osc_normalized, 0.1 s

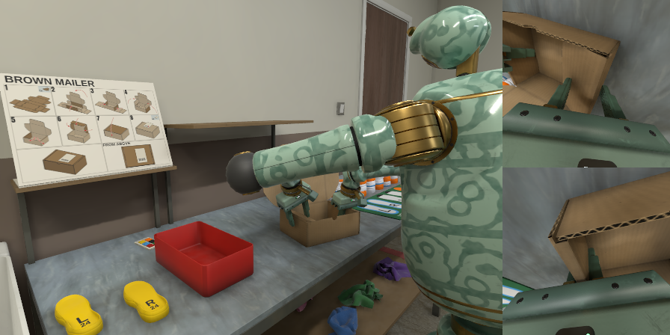R 492 -104 24, 27 -5 -96, 13 99 -1, 9. L 507 101 77, 17 -40 -90, 17 91 -37, 54. Base. Camera -213 759 422, 83 -54 -17, -55 -84 -2

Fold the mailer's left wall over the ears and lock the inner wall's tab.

[0.000, 0.000, 0.000, 0.000, 0.000, 0.000, 0.99, 0.000, -0.003, -0.047, 0.156, -0.046, 0.034, 0.03, 0.000, 0.000, 0.000]
